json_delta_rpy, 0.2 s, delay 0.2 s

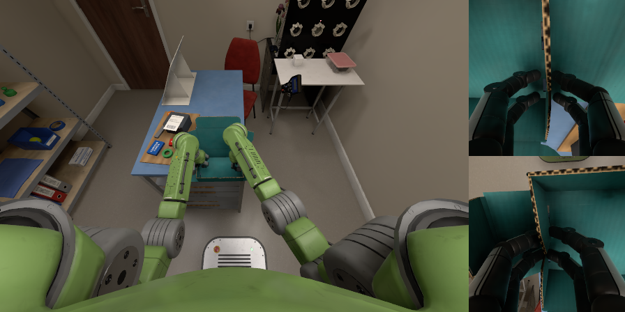R 486 -37 870, 1 -13 -99, 0 99 -13, 0, tips 17 -4 146, 18 9 146, -18 5 145, -18 -9 146. L 511 180 863, 24 0 -97, 1 100 0, 12, tips 19 12 145, 18 -16 146, -18 -17 147, -18 17 147. Base. Head 0 57. Camera 99 0 1569, 54 0 -84, 0 -100 0

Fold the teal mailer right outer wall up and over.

{"right": {"position": {"x": 0.0, "y": 0.0, "z": -4.7}, "thumb": {"thumb_x": 0.0, "thumb_y": -3.0, "thumb_z": 2.0}, "index": {"index_x": 0.0, "index_y": 4.1, "index_z": 2.0}, "middle": {"middle_x": 0.0, "middle_y": 4.0, "middle_z": 3.0}, "ring": {"ring_x": 0.0, "ring_y": -4.1, "ring_z": 2.0}}, "left": {"grip": 0.20, "thumb": {"thumb_x": 0.0, "thumb_y": 1.3, "thumb_z": 1.2}}}
